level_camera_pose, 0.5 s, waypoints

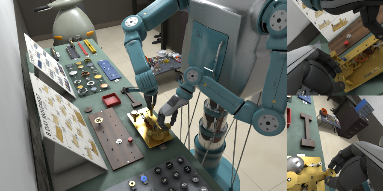R 8 634 796, 1 100 0, 28 0 96, 16, tips 16 31 124, 24 62 125, 6 62 125. L 72 634 667, 0 100 1, 83 -1 56, 17, tips 14 -30 124, 23 -62 125, 6 -60 125. Base. Camera 717, -2 59 81, 100 4 0
R502658449501600500528500596016t500500500i500500500m500500500 L518659417500600501583499556017t500500500i500500500m500500500 B500500500

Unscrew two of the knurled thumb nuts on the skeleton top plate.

R502658449500600501512499599002t497506499i499497499m501496499 L518659417500600500573500568002t504489497i499504499m499505498 B499500500
